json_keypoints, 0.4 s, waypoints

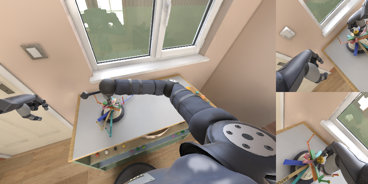R 544 -28 163, 0 1 -100, 100 0 0, 12, tips 14 27 124, 15 66 125, 7 44 66, -9 40 58, -21 39 53. L 501 253 269, 2 -1 -100, -94 33 -2, 20, tips 15 -22 125, 15 -72 126, 6 -43 74, -10 -40 66, -21 -39 60. Base. Head -26 46. Camera 123 -34 625, 63 -30 -72, -43 -90 0
{"right": {"points": [543.6, -29.2, 283.1, 527.9, -28.3, 163.1, 560.3, -28.4, 163.2], "thumb": [13.6, 27.3, 123.9], "index": [15.2, 65.7, 125.3], "middle": [6.9, 43.9, 66.0], "ring": [-9.4, 40.1, 58.2], "little": [-20.9, 39.0, 52.9]}, "left": {"points": [498.9, 253.8, 389.4, 482.3, 259.3, 269.0, 520.0, 245.9, 269.9], "thumb": [14.7, -22.4, 124.7], "index": [15.2, -71.8, 126.1], "middle": [5.9, -43.2, 73.6], "ring": [-9.7, -40.3, 65.7], "little": [-21.1, -39.0, 59.5]}, "base": [0.0, 0.0, 0.000], "head": [-0.449, 0.801]}

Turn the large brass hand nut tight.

{"right": {"points": [543.4, -28.0, 283.1, 527.1, -37.3, 163.1, 559.5, -18.5, 163.2], "thumb": [14.2, 24.7, 123.9], "index": [15.2, 70.3, 125.4], "middle": [6.8, 43.8, 67.4], "ring": [-9.5, 40.5, 59.1], "little": [-19.9, 39.0, 54.0]}, "left": {"points": [498.3, 253.5, 389.8, 481.7, 259.0, 269.4, 519.6, 245.6, 270.3], "thumb": [14.8, -21.7, 124.7], "index": [15.0, -72.0, 126.0], "middle": [5.8, -43.4, 73.9], "ring": [-9.7, -40.3, 65.4], "little": [-21.8, -39.1, 59.2]}, "base": [0.0, 0.0, 0.001], "head": [-0.452, 0.801]}
